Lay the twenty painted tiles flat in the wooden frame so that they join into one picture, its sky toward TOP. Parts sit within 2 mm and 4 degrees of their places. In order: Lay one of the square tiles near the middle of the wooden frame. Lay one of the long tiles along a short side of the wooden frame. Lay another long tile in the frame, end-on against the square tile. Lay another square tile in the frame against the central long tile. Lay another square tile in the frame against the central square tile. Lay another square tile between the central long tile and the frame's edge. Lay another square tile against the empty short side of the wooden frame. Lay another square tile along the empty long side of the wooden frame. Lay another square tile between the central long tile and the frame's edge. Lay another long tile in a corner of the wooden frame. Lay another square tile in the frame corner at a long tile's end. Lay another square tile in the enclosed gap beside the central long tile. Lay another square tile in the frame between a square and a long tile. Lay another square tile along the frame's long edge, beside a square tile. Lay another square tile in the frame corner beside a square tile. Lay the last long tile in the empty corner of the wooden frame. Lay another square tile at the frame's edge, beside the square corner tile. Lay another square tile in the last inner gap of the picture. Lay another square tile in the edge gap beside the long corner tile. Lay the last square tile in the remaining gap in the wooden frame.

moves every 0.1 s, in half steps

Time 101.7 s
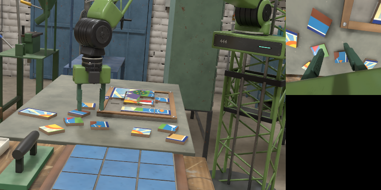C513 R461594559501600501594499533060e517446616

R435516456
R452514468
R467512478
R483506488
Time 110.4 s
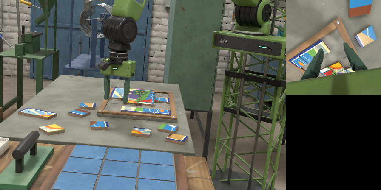C513 R479592586501600501407500536060e519428625

R421502393499524503500
R421502393498524501500
R421502393498524501500
R421502393498524501500
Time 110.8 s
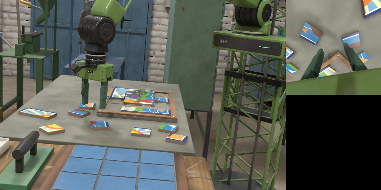C513 R463592563501600501415500552060e517443618

R422504395498524501500
R426508404498524501500
R434512412499522503500
R441516422499518503500
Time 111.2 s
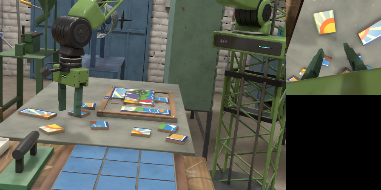C513 R447593541501600501425500567060e513466611

R448522432498514501500
R461522450498510501500
R479518470498506501500
R491510486499504503500
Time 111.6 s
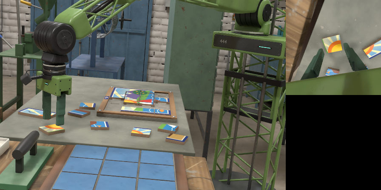C513 R439597530501600500431500572060e511487608

hold
R500502500500500500500
hold
hold
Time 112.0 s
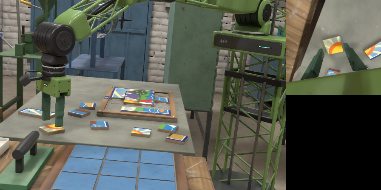C513 R439597530500600500432500573060e511489607

hold
R500508500500500500508
R500518500
R500524500
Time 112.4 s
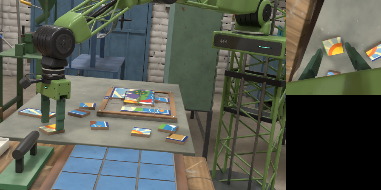C513 R439600530500600500432500573068e511490607

R500520500
R500514500
R500508500
R500504500
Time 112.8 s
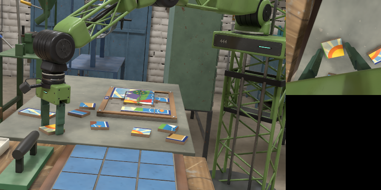C513 R439603530500600500432500573068e511493607

hold
hold
R500500500500500500475
hold
hold
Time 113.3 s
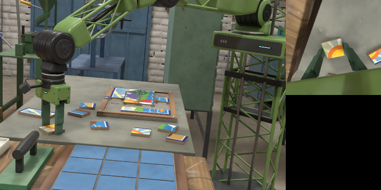C513 R439603530500600500432500573060e511493607

hold
hold
hold
R500494500
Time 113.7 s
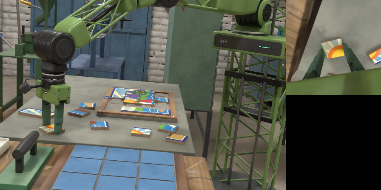C513 R439603530500600500432500573054e511493607

R500484500
R501470502
R504458505500498500500
R516456519500494500500
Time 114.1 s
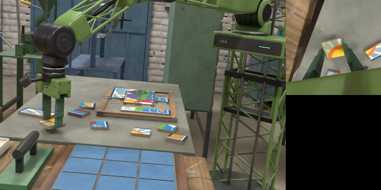C513 R439597530500600500431500573054e511487607

R533462542500486500500
R549472561500480500500
R558486572500478500500
R563496577502476499500
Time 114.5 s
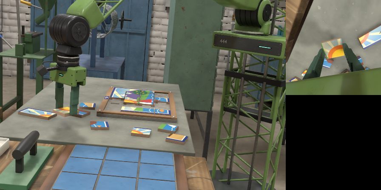C513 R449591542499600499422500563054e514462612

R569498585502472499500
R576498597502470499500
R581498601501468497500
R582500603501468497500
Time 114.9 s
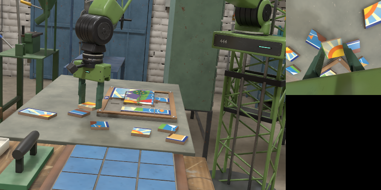C513 R465591562499600500410500544054e518441618

R582500603502468499500
R581500601502468499500
R578502600502468499500
R575508597502470499500
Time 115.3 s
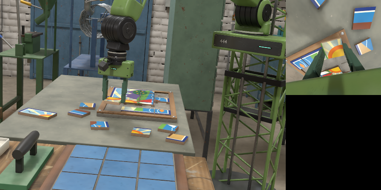C513 R482592585499600500402499521054e521427624

R565510582502474499500
R551512562502478499500
R535512541501486497500
R517510523499494498500
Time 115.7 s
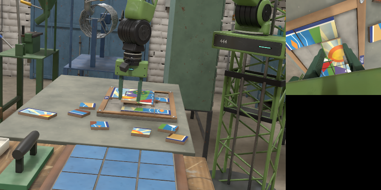C513 R494594599500600500400500505054e522422627

R506506508500498500500
hold
hold
hold
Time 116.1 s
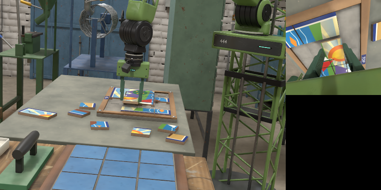C513 R494595600500600500400500504054e522422627

R500508500
R500516500
R500520500
R500520500
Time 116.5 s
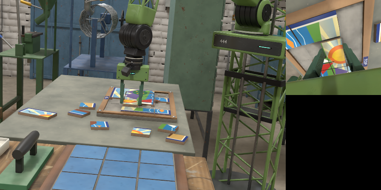C513 R494598600500600500400500504054e521425626

R499514498
R499508498
hold
hold
hold
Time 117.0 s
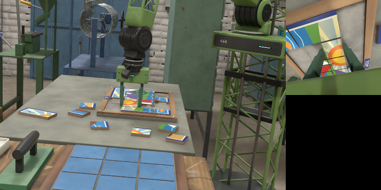C513 R494600600500600500400500504054e520427626

R500500500500500500510
R500500500500500500506
hold
R500502500
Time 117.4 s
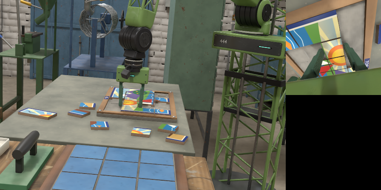C513 R494600600500600500400500504060e520427626

hold
hold
R500496500
R500490500
R497482499
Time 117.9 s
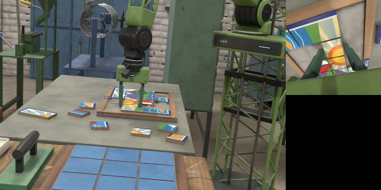C513 R494599600500600500400500504060e520426626

R491474495500502500500
R473472484500508500500
R445476468500514500500
R419486454500522500500
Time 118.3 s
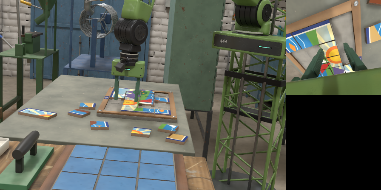C513 R488593596500600500400500510060e520424628

R400494443500528500500
R391502438500530500500
R391510438500528500500
R403516444498526501500
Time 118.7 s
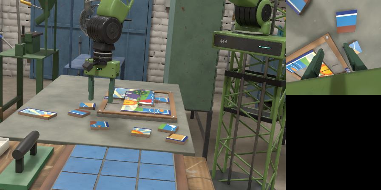C513 R466593583501600501405500531060e513434627

R419518454498522501500
R443518467499516503500
R466516480499508503500
R487510491500504500500
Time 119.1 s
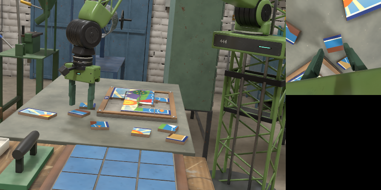C513 R453597576500600500409500542060e508445625

R495504498
hold
hold
hold
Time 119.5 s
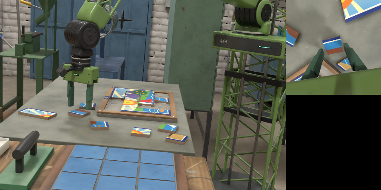C513 R452597576500600500410500543060e508446625

hold
R500508500500500500508
R500516500
R500520500
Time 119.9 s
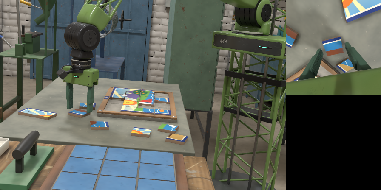C513 R452600576501600500410500543068e508448625

R500518500
R500512500
R500508500
hold
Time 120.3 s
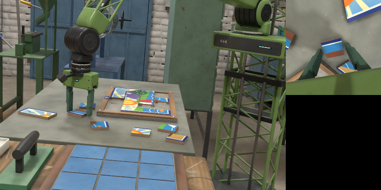C513 R452602576500600500410500543068e507450625

hold
R500500500
hold
R500500500498500501475
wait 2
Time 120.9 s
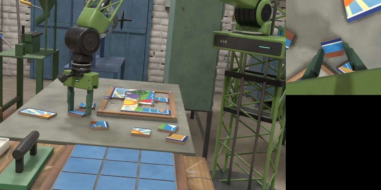C513 R452602576500600500410500543055e507450625

hold
hold
hold
R500498500
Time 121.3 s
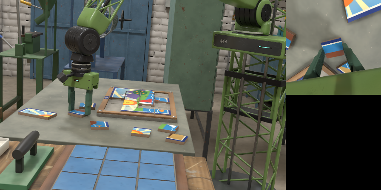C513 R452602576500600500410500543054e507450625

R500490500
R500478500500498500500
R505466502500496500500
R514458507502490499500
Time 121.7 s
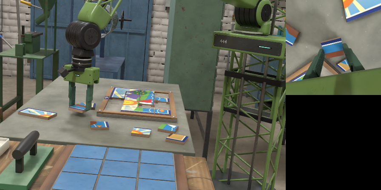C513 R452598576500600499409500541054e508446626

R537462518502472499500
R562470533500450500500
R586482546500432500500
R600492552500422500500
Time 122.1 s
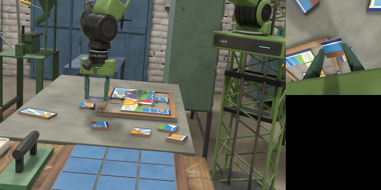C513 R465591582500600500400500508054e514433627

R607498553500418500500
R608500555502416499500
R608500555502414499500
R608500555502414499500
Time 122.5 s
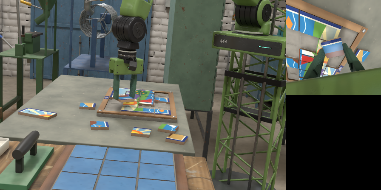C513 R491591596499600500420499440054e522422627

R611500556502416499500
R610504554501416497500
R605508554501416497500
R592510550500426500500
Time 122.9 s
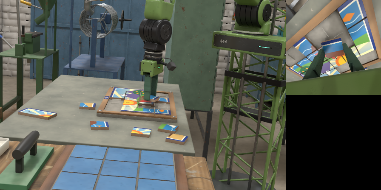C513 R514593608500600500470500405054e529416626

R578510538500440500500
R552510526502460499500
R527508514502478499500
R510504506500490500500
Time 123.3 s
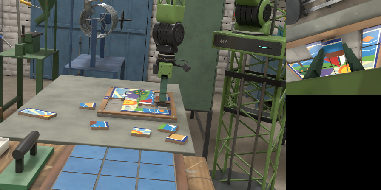C513 R524594614500600500496500400054e532416623

R503502501500498500500
hold
hold
hold
R499506498
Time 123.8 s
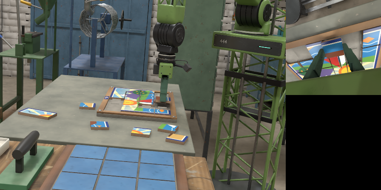C513 R524595614500600500496500400054e532416623

R496512497
R497514499
R500514500
R500510500
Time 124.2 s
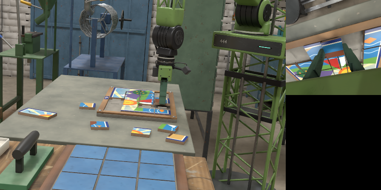C513 R523597613500600500496500400054e531419622

R500506500
hold
hold
hold
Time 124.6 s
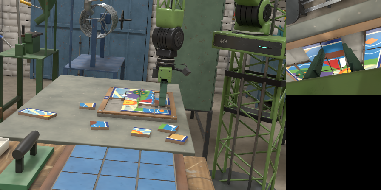C513 R523598613500600500496500400054e530420621

R500500500500500500510
R500500500500500500506
hold
hold
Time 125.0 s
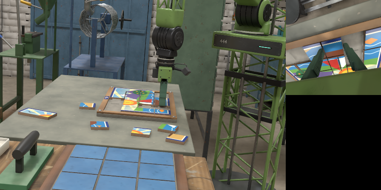C513 R523598613500600500496500400060e530420621

R500502500
hold
R500500500
R500494500
R501486497500502500500
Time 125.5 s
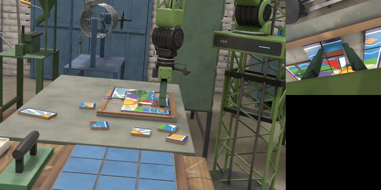C513 R523598613500600500496500400060e531419622

R502478490500506500500
R503478470500518500500
R504482443500536500500
R506488420500552500500
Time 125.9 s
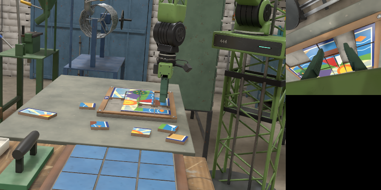C513 R524594609500600500486500401060e535416620

R508494404500562500500
R507500397500566500500
R507502393498568501500
R509500392498568501500
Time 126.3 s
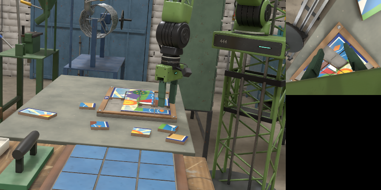C513 R526593585500600500438500422060e544418611

R509500392500570500500
R508500390500570500500
R508500390500570500500
R509502387498572501500
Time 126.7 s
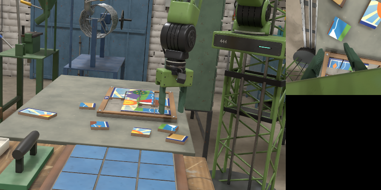C513 R528592564500600501409500458060e552424602

R508506386498574501500
R509510387498574501500
R509516401500564500500
R505518418500552500500
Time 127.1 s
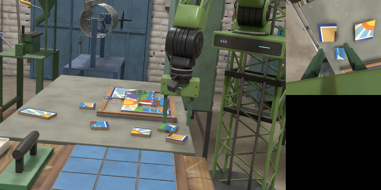C513 R530594537500600501401500516060e558434593

R503518445498536501500
R502514471498520501500
R501508488
hold
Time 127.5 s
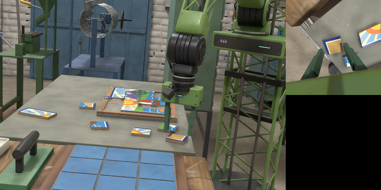C513 R531597529500600501406500534060e560440589

R500500500
hold
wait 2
R500508500500500500508
R498516501
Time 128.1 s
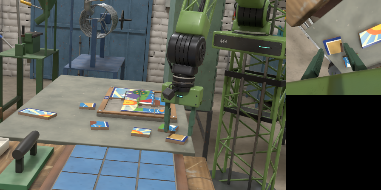C513 R531598529500600500406500533061e560441589

R498520501
R500518500
R500514500
R500508500
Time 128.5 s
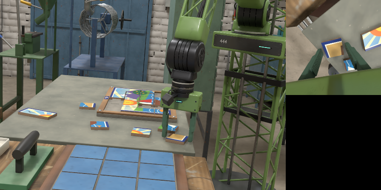C513 R531602529500600500406500533068e559444588

R500502500
hold
hold
R500500500500500500475
hold
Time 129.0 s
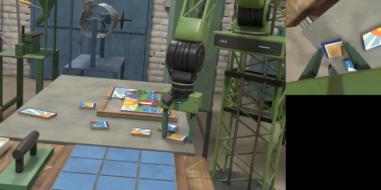C513 R531602529500600500406500533068e559444588

hold
hold
hold
hold
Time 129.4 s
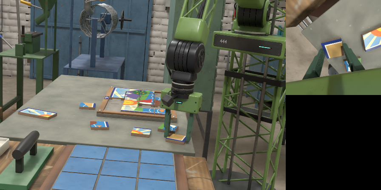C513 R531602529500600500406500533054e559444588

R500494500
R500484500
R499472503
R499462507500498500500
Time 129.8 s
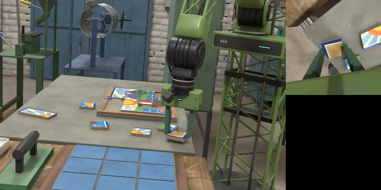C513 R531599529500600500406500533054e560441589

R500460524500490500500
R500462551500478500500
R496476581500466500500
R495488606500456500500
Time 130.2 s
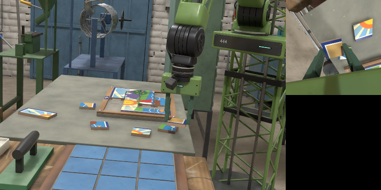C513 R530592540499600500402500518054e558431595

R497498621502450499500
R497498625502448499500
R497500625502448499500
R495500626502448499500
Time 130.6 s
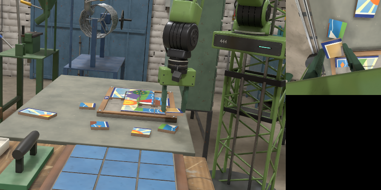C513 R529591566500600500402500480054e552421604

R495500626502446499500
R495500626500446500500
R498500627500448500500
R498500627502448499500
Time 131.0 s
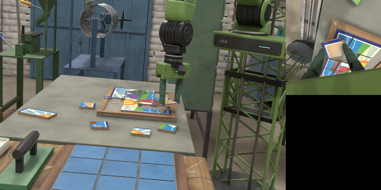C513 R528592594500600499418499443054e543415615

R495498622502448499500
R496498614502450499500
R497500612500452500500
R496502614500452500500
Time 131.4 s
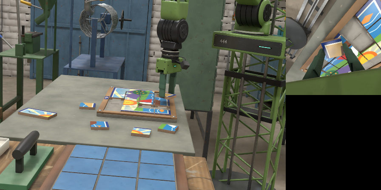C513 R527591620500600499445499417054e532413626

R496502619502450499500
R496504623502448499500
R495506617500452500500
R497510597500460500500
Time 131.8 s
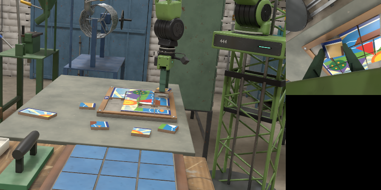C513 R526592642500600499475500403054e518414639

R499512573503468501500
R500510547503480501500
R499506522500490500500
R500504509500496500500
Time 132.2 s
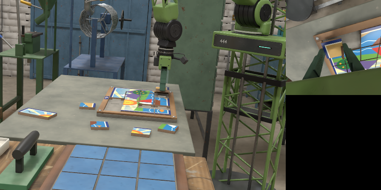C513 R525594656500600500496500400054e510417645

hold
hold
hold
hold
